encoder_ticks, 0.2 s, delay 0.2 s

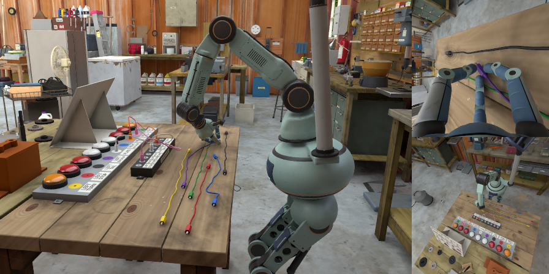R joints 3 37 118 -48 60 -16, 290 -179 17, -44 -63 -64, 37 52 -77, 16, tips 0 -16 146, 15 7 146, -15 7 146. Torso joints 266. Base. Camera 200 1369 464, 9 -96 -27, -100 -9 1
2079,2465,3393,1497,2731,1865,16,0,-16,146,15,7,146,-15,7,146,266,0,0,2048

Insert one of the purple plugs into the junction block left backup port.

2080,2472,3392,1495,2727,1868,4,0,4,136,-11,-7,129,11,-7,129,266,0,0,2048
